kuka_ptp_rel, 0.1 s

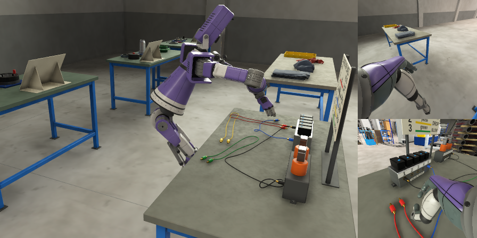R joints 116 44 -112 114 -133 101 0, 522 -248 82, 49 -1 -87, -6 -100 -3, 10, tips 18 29 106, 17 65 108, 7 44 74, -10 40 66. L joints 23 40 36 129 44 -91 54, 438 412 179, 35 -35 -87, -71 -70 0, 96, tips 15 12 123, 21 -106 124, 4 -106 125, -13 -107 122. Torso joints 410. Base. Camera -316 -2019 739, 13 93 -35, 99 -12 3

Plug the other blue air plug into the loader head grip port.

R: PTP_REL {A1 -0.62, A2 -3.07, A3 -0.59, A4 -1.98, A5 -0.71, A6 -1.07, A7 -0.32}
R: GRIP(10.3)
L: PTP_REL {A1 -0.11, A2 -0.09, A3 -0.06, A4 -0.02, A5 -0.10, A6 0.10, A7 -0.05}
